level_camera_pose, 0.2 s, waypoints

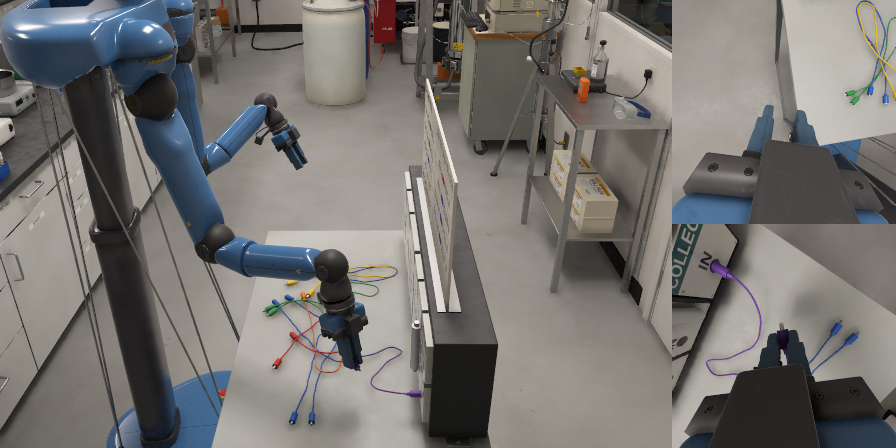R 11 963 1103, 19 95 -24, -78 0 -63, 14. L -141 872 1976, 47 87 -17, -34 0 -94, 28. Base. Camera 1094, -1 49 87, 100 3 0
R503741526519595476422500437014 L465718744547587483466500406028 B500500500

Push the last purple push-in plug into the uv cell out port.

R507734519528595486448503415000
